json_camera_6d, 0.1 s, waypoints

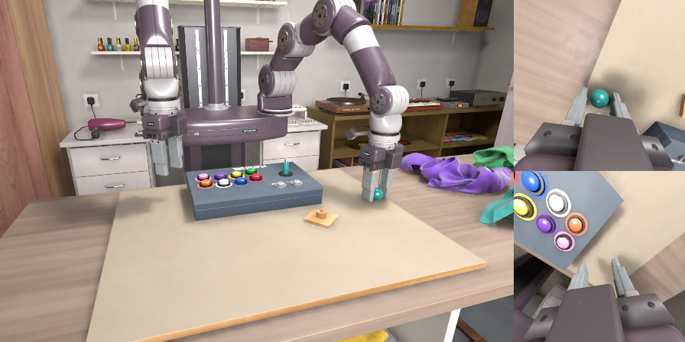R -201 -12 751, 0 94 35, -37 32 -87, 45. L 291 54 801, -1 94 35, -87 17 -46, 43. Base. Camera 353, 0 -94 -34
{"right": {"position": [-0.201, -0.012, 0.751], "rotation": [0.929, 0.130, -0.348, -0.371, 0.323, -0.871], "gripper": 0.045}, "left": {"position": [0.291, 0.054, 0.801], "rotation": [0.488, 0.305, -0.817, -0.873, 0.165, -0.460], "gripper": 0.043}, "base": [0.000, 0.000, 0.000]}

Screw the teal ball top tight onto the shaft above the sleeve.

{"right": {"position": [-0.200, -0.012, 0.751], "rotation": [0.929, 0.129, -0.348, -0.371, 0.323, -0.871], "gripper": 0.045}, "left": {"position": [0.290, 0.052, 0.800], "rotation": [0.488, 0.303, -0.818, -0.873, 0.165, -0.460], "gripper": 0.000}, "base": [0.000, 0.000, 0.000]}
